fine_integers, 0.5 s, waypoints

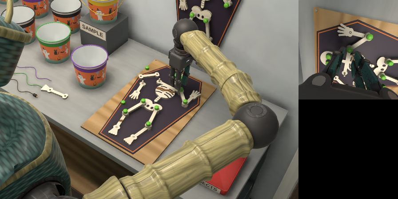R 801 76 63, 0 1 -100, -100 -6 0, 28. Camera -102 -589 1057, 53 47 -70, 70 -71 5
80143,7648,6328,-22844,21526,88,2827

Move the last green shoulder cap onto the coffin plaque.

80440,6021,6270,-21581,22851,-14,2829
